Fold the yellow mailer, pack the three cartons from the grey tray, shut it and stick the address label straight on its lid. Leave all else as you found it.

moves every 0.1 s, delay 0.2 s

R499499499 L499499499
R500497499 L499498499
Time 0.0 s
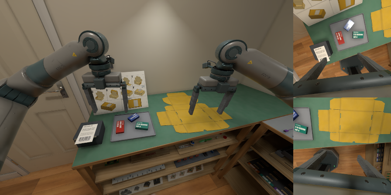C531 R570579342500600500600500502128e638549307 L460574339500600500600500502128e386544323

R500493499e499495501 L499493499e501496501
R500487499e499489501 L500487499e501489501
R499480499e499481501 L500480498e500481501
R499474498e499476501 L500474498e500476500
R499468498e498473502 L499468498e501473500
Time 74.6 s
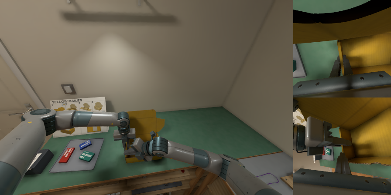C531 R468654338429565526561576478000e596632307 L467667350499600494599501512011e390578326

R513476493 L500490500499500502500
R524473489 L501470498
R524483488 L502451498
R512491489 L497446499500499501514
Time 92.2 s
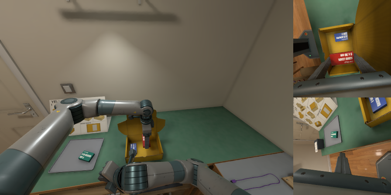C531 R446644302432569524565572476000e561641305 L505649354499600499489501599093e423572337

L513503501
hold
hold
hold
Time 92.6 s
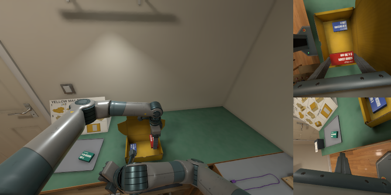C531 R446645302432569524565572476000e562641305 L513652355500600500488500599093e430573338

hold
hold
L499499499
hold
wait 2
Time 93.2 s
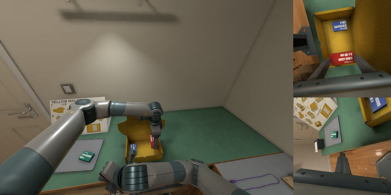C531 R446645302432569524565572476000e562641305 L512652355500600500488500599093e430573338

hold
L499516499
L498532499501500501500
L498547498
L499547499
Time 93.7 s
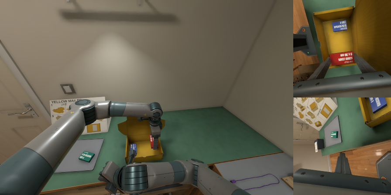C531 R446645303432569524565572476000e562641305 L512656355500600500488500599093e430576337

L500540499
L500528499
L500515499
hold
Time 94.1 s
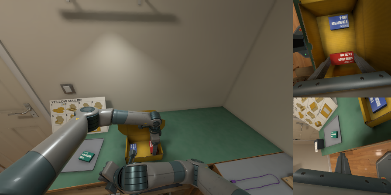C531 R446645302432569524565572476000e562641305 L512671355499600500488500599093e432584336

hold
hold
L500499499500500500500
hold
hold
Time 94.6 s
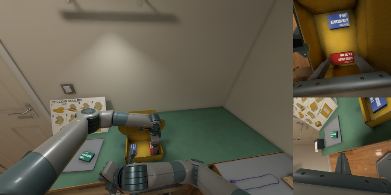C531 R446645303432569524565572476000e562641305 L512672355500600500488500599093e432585336

hold
L500499499500500500514
L500499499500500500510
L500498499
L500484499
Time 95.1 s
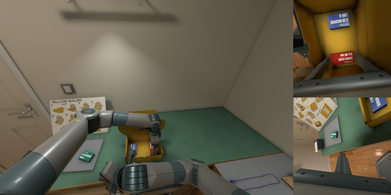C531 R446645302432569524565572476000e562641305 L512672355500600500488500599103e432585336

L498466499500500500488
L483452495500503500500
L462449488500506500490
L444452485500508500490
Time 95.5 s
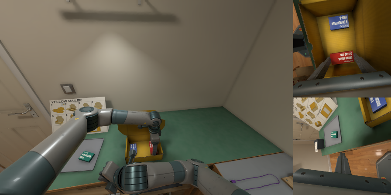C531 R446645302432569524565572476000e562641305 L511663355500600500489500599095e429580336

L435456485500508500500
L430462487500507501500
L428468488499507501500
L426474488499507501500
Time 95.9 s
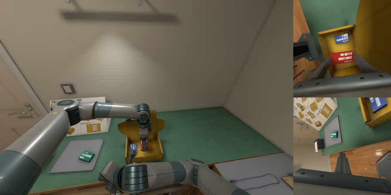C531 R446645302432569524565572476000e562641305 L491648350500600501498499600094e408570333

L425481488499507501500e433484468
L424488488499506501500e434489463
L423495488499506501500e435492458
L422503488499506501500e437499453
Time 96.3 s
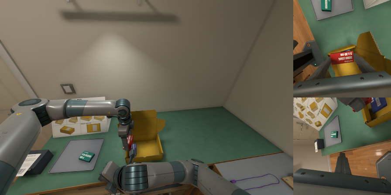C531 R446645303432569524565572476000e562641305 L466641347500600501506499600094e385564323

L422509488500506501500e440501449
L423516489500506501500
L426521489500506500500
L428526491500506501500
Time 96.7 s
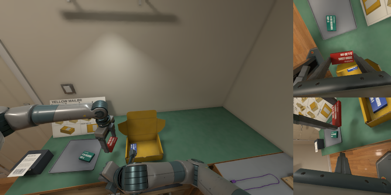C531 R446645303432569524565572476000e563641305 L439644343500600501513499599094e364564306

L430529491500506501500
L434531493500507501500
L440531494500506500500e477507461
L455524497500505500500e485502474
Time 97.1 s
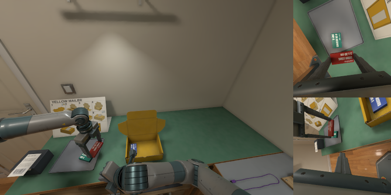C531 R446645303432569524565572476000e563641305 L415654341500600500521500598094e350568288

L471516498e491500484
L487506499501502501500e496500493
L495502499e500502499
hold
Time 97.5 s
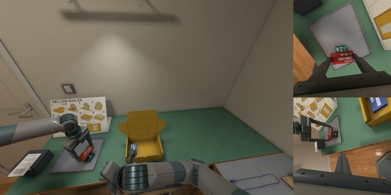C531 R446645303432569524565572476000e563641305 L402660340500600500525500597094e346569281

hold
L501498499
hold
L509496500500499500500
L529492504500497500500
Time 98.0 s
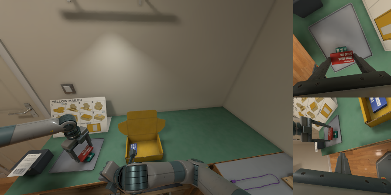C531 R446645303432569524565572476000e563641305 L402661340500600500526500597094e346569281

L550488507500496500500
L564486509500495500500
L567486509500494500500
L567486509500494500500e536500548
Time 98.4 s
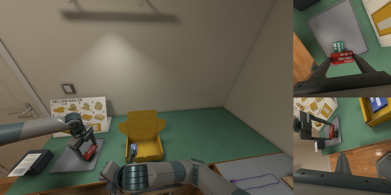C531 R446645303432569524565572476000e563641305 L415658342500600500522500598094e352569290

L566486508500494500500e540499548
L565486507500494499500e541498545
L565486507500493499500
L565486507500493499500
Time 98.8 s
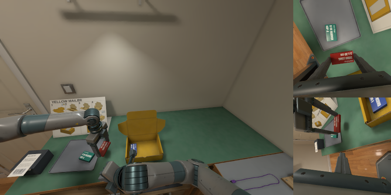C531 R446645303432569524565572476000e563641305 L437654345499600500514500599094e364570306

L566487507500493500500
L566487507500494500500
L566488507501494500500
L566489507501494500500e556498533
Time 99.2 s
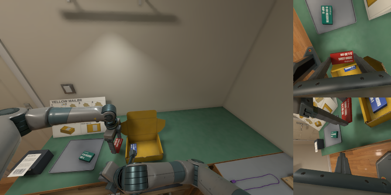C531 R446645303432569524565572476000e562641305 L459650348500600500506500600094e380570320

L567491506501493499500e560497531
L568493506500494499500
L568496507500494499500
L567499508500494499500
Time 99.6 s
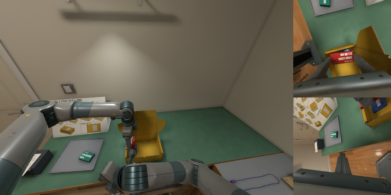C531 R446645303432569524565572476000e562641305 L481646351500600500498500600094e400568330

L565504508501494500500
L560509507501494500500
L550511506501495500500
L534509504
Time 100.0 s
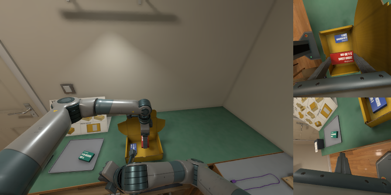C531 R446645302432569524565572476000e562641305 L503647354500600499491501600094e421570337

L519505502501498499500
L508502501
hold
hold
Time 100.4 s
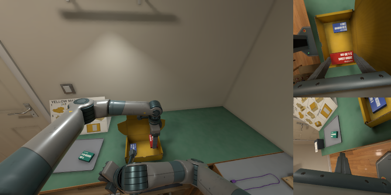C531 R446645302432569524565572476000e561641305 L512650355500600500488500599094e429572338

hold
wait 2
L500515498
L499532497
L499547497
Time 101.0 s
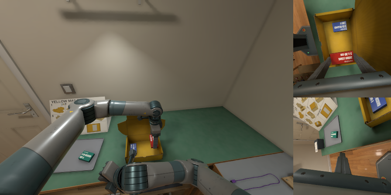C531 R446645302432569524565572476000e562641305 L512650355500600500488500599094e430573338

L500548498500500500500
L500539499
L500528499
L500515499
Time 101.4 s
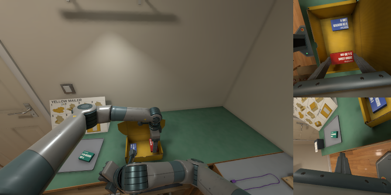C531 R446645302432569524565572476000e562641305 L512665354500600499488501599094e431583336

hold
hold
hold
L500499499
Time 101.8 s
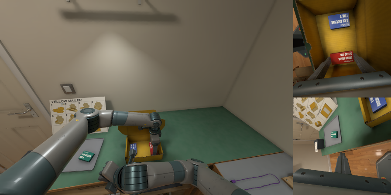C531 R446645302432569524565572476000e562641305 L512670355500600500488500599094e431585336

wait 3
L500499499500500500514
L500500499500500500512
hold
L500501499
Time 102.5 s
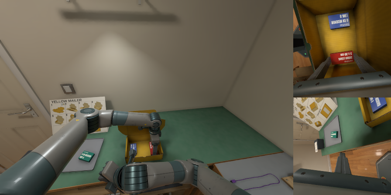C531 R446645303432569524565572476000e562641305 L512670355500600500488500599106e431585336

L500500499
L500498499
L500495499
L500482499
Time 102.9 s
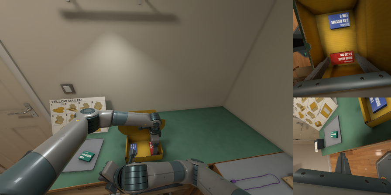C531 R446645302432569524565572476000e562641305 L512670355500600500488500599106e431585336

L500466499
L500452499
L498447499500501500495
L478459491500502501500
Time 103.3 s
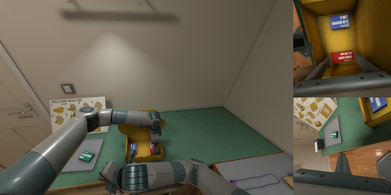C531 R446645302432569524565572476000e562641305 L512664354500600500488500599106e430580337

L453474482500503501496
L431488477500504501500
L420493477499505500496
L417495480499506500500
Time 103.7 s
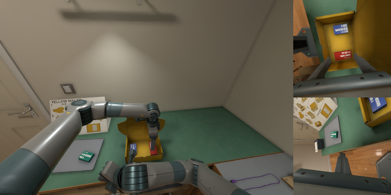C531 R446645302432569524565572476000e561641305 L503651351500600501490499600097e417573335

L418496484499507500496
L419497487499508501500e426492465
L418499490499508501497e428490460
L417500491499508501500
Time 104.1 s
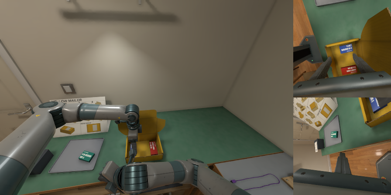C531 R446645302432569524565572476000e562641305 L476649345500600501498499600089e391571326

L416502492499509501497
L417504493499509501500
L418506494500509501497
L420510494500509500500e451497445
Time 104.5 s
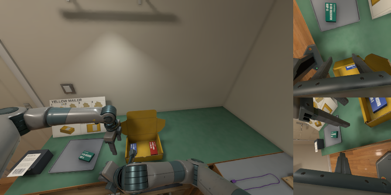C531 R446645303432569524565572476000e562641305 L447649343500600500508500600083e367568309

L421514493500509500500
L425518493500508501500
L432521493500508501497
L449519495500506501500
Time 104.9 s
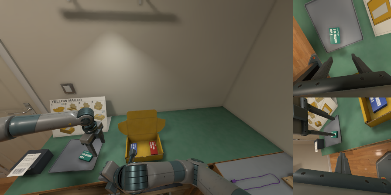C531 R446644303432569524565572476000e562641306 L420653341501600500519500598080e351567290

L467513497
L484506498
hold
hold
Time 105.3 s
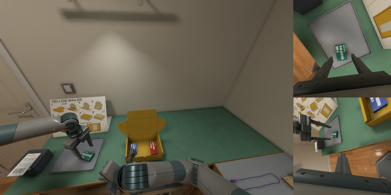C531 R446644303432569524565572476000e563641306 L403659340500600500525500597077e346569281

hold
hold
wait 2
L503498499
hold
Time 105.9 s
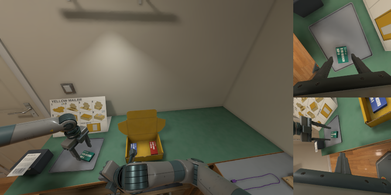C531 R446644303432569524565572476000e562641306 L402659340500600500525500597077e346569281

hold
hold
L501513500
L500526500e504507506
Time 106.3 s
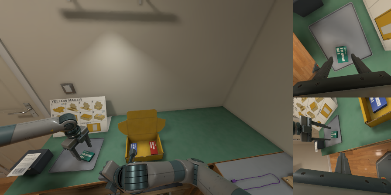C531 R446644303432569524565572476000e562641306 L402659340500600500525500597077e346569281

L500533500500499500500
L501528500
L501517500
hold
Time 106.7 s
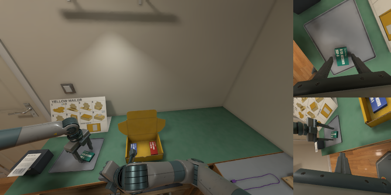C531 R446645303432569524565572476000e563641305 L402669340500600499524501597077e348572283

hold
L501499499501500500467
hold
hold
